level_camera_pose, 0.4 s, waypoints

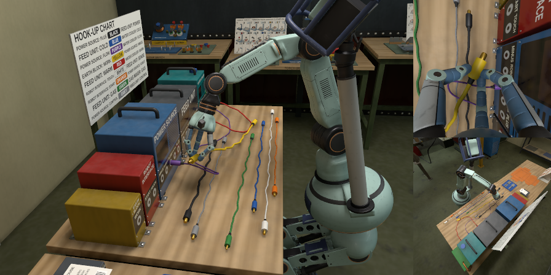R -74 578 1004, -34 88 -35, -80 -7 60, 11, tips 0 -30 146, 4 1 147, -5 1 147. Base. Camera 719, -2 46 89, 100 5 0
R481645501466588465420493560011t500500500i500500500m500500500 B500500500

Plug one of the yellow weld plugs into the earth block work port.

R469640487459587473441497580032t500528487i465481466m535482466
